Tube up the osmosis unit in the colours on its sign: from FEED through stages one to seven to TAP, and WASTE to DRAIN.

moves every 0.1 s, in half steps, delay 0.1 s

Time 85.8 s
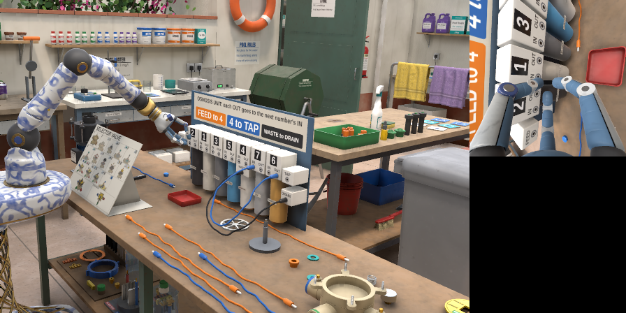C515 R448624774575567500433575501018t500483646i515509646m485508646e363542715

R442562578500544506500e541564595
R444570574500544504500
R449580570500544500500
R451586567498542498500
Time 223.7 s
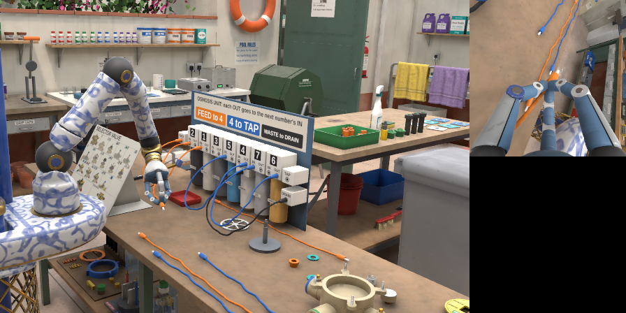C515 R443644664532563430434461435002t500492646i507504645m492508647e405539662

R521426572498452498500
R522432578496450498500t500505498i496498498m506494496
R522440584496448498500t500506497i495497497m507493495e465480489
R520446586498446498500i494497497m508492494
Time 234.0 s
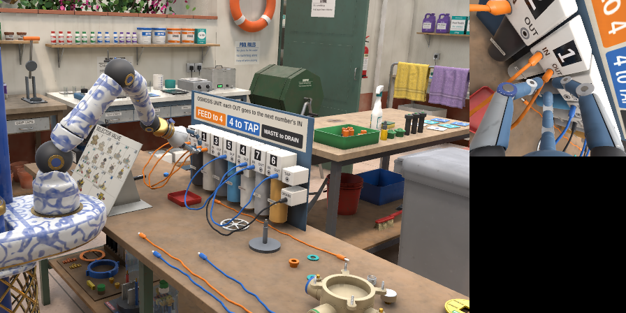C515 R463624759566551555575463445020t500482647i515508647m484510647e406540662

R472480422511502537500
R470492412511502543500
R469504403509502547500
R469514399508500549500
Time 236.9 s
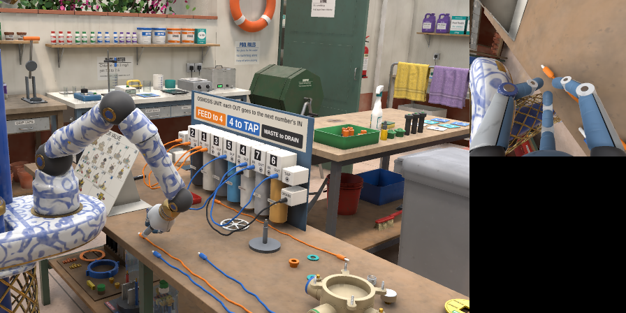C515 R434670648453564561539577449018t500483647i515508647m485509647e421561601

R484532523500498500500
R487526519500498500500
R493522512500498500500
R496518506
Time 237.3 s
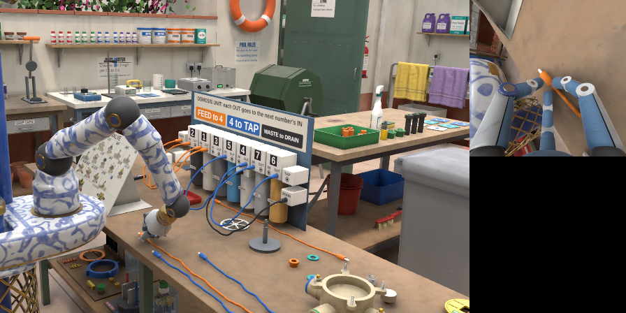C515 R431676652452564560540577450018t500483647i515508647m485509647e424565602

R498516504t500503500i497498500m503498500
R498514502t500505500i495498500m505498500
R498512502t500505500
Rt500501500i496501501m504501501
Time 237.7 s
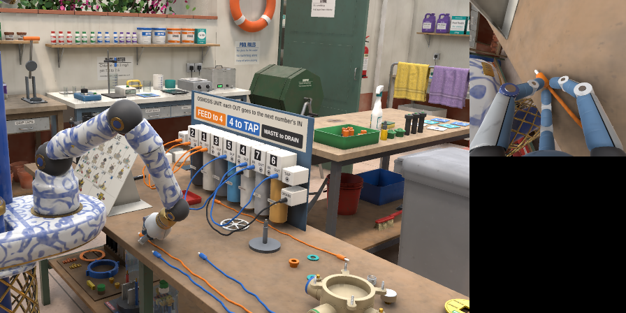C515 R430679652452564560540577450009t500486647i511502646m489503646e426566602

Rt500500499i496501501m504501501
R500508502i495501501m505501501
Ri499503500m506501500
Rt500506498i495502498m505502498
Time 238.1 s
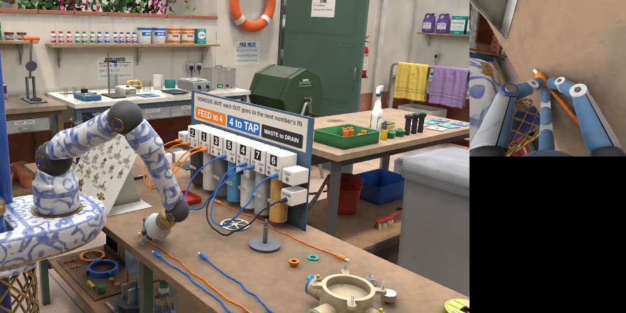C515 R431679652452564560540577450008t500483647i509500647m490500647e426567602

R498502504t500509497i491500496m509501496
R500486504m508501496
R500468502
R498446500
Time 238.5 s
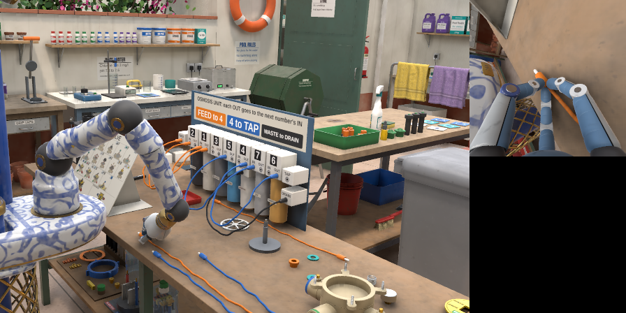C515 R430677653452564560540577450003t500489645i509502646m491502646e424564602

R498432500t500503499
R500430500
R500434500e467458508
R500446500m509498496
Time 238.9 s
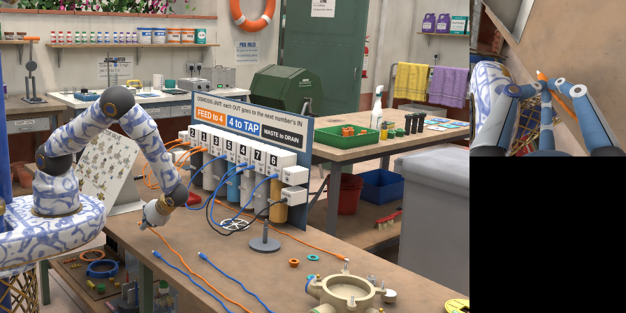C515 R430664653452564560540577450003t500491645i508502647m491502646e417553605

R500460500
R500480502
R500492502i491497496
hold
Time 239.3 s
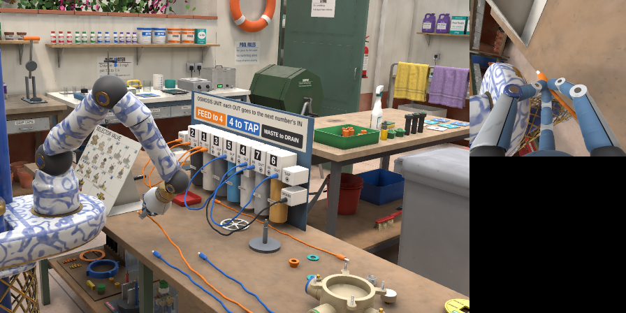C515 R430656653452564560540577450002t500491645i509502647m491503647e414550606

hold
R495484508
R493466520500502500500
R493450538500506500500
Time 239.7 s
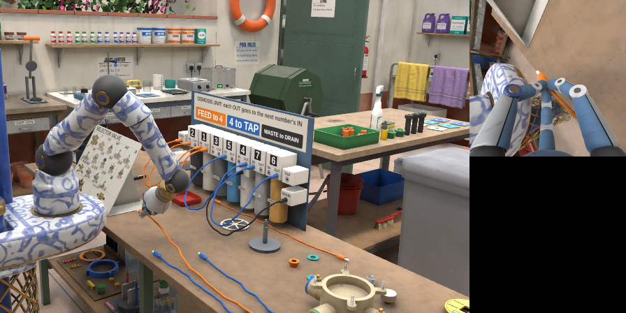C515 R430654654452564560540577450002t500491645i508502647m491503647e412547608

R500442554498508500500
R507436575496514498500
R513434593496520498500
R518436604496524498500
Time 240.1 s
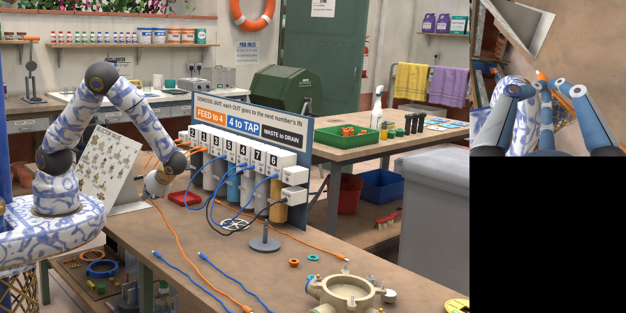C515 R430642667458566562537575445002t500491645i508502647m491503647e404537618

R524440610496528496500
R526446614496532496500
R526452614496536498500
R528456614496538498500e465482538
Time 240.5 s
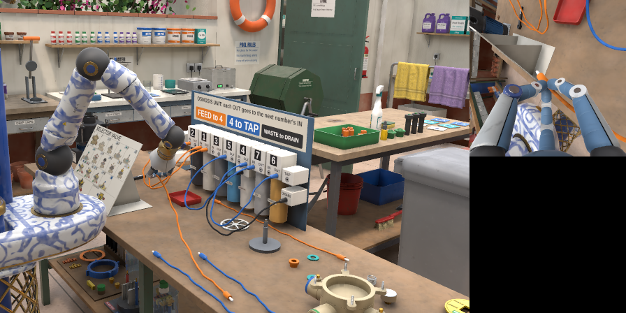C515 R435630690472570566526572435002t500491645i508502647m491503647e395531629

R528460614498542498500
R524464612498544498500
R520468612500546498500
R518472610502548498500
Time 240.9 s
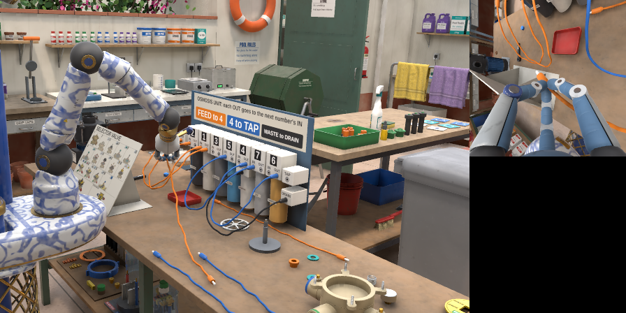C515 R441622714493572569506570428002t500491645i508502647m491503647e389528637

R514478607504550498500
R508484603506550498500
R505488599506552496500
R501494596508552495500
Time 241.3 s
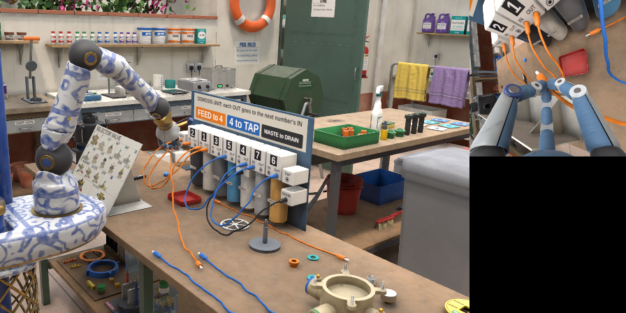C515 R444618736518570569482571432002t500491645i508502647m491503647e387528645

R497500594511552493500
R494508588513550493500
R488514583513548491500
R490522577513544489500
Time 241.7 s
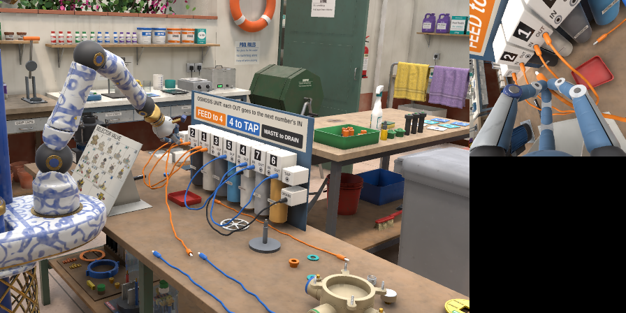C515 R443619755544564563463577448002t500491645i508502647m491503647e391531657

R491530574511540489500
R495538566509534489500
R500540554507526490500
R509536541504516494500
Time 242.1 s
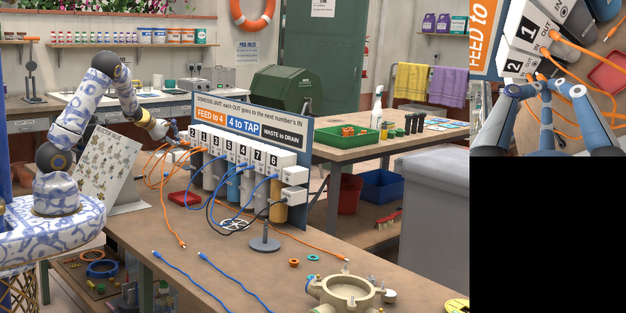C515 R442625770564556552457583464002t500491645i508502647m491503647e400542674

R514528527502508496500
R511516513
R504506504
hold
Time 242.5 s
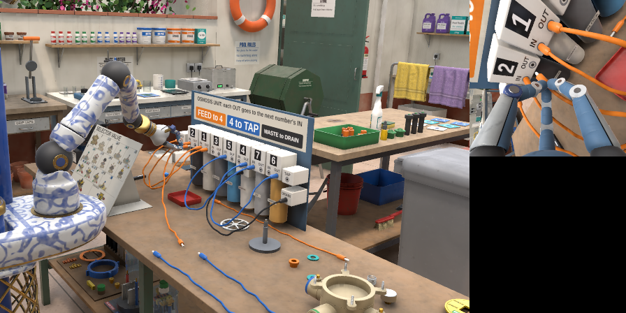C515 R445630775568554549456584468002t500491645i508502647m491503647e402546679

hold
R510496507500510502500
R517494513498516504500
R517496515498514506500
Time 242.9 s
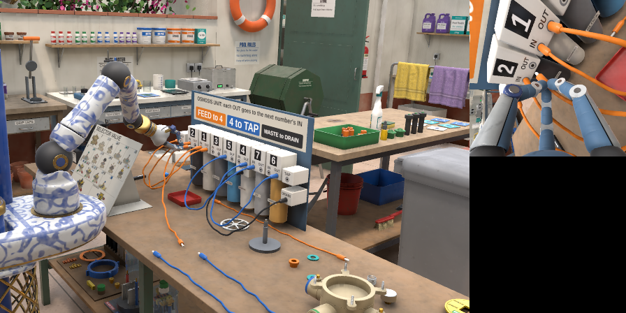C515 R446629775570555546454584470002t500491645i508502647m491503647e402548681

R515496511
R511496509
R510500507500502500500
R510498507
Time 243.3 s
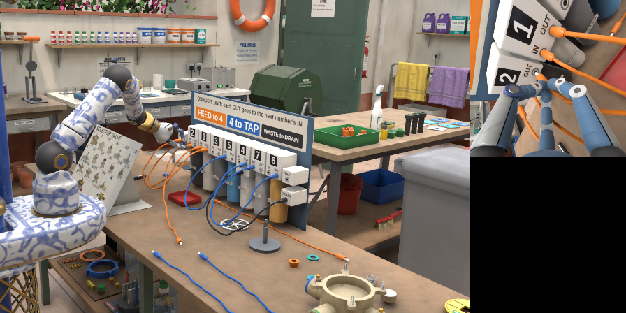C515 R449629778571557543451582471002t500491645i508502647m491503647e403550683

R511498509
R511498509
R513498509
R517500509
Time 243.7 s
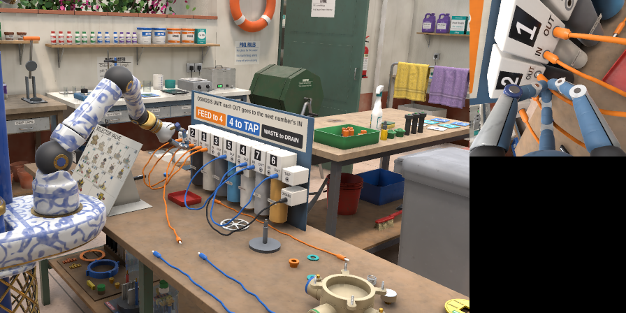C515 R451629779571557542451582471002t500492645i508503647m491503647e404551683

R519500509
R521498510
R525500512
R529500514
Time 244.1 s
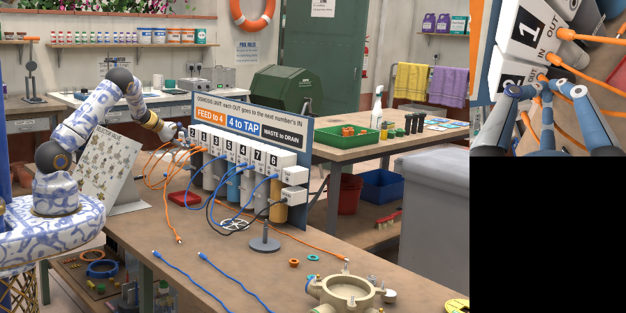C515 R453628781571557542451582471003t500493644i509505647m491505647e405552684

R527500514
R525500510500500498500
hold
hold
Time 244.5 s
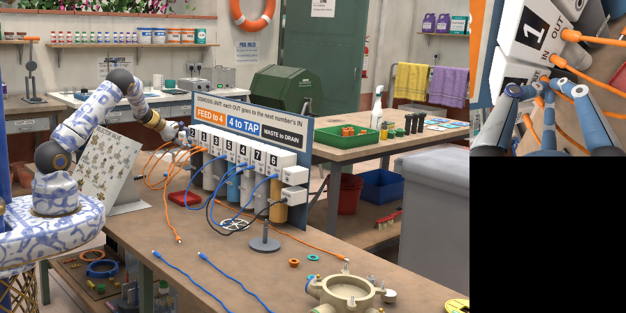C515 R454628782570557542451582471005t500493644i511505648m492510647e405553684

hold
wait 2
R504502502500500500500
hold
Rm508491496
